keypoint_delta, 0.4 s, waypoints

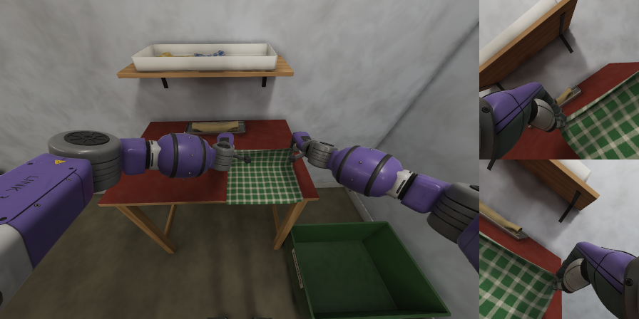R 233 472 528, -1 90 43, -2 -43 90, 0, tips 14 39 125, 18 50 125, 4 49 126, -12 47 122. L -45 471 519, -1 91 42, 3 42 -91, 0, tips 15 -44 124, 22 -51 125, 4 -51 126, -13 -47 122. Base. Head 0 46. Camera 581, 0 72 70, 100 0 0

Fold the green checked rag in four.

R502485449498494511498493510t504525490i501486494m501492496r500500500 L501484449501496512501494511t502478490i498512495m501508496r500499500
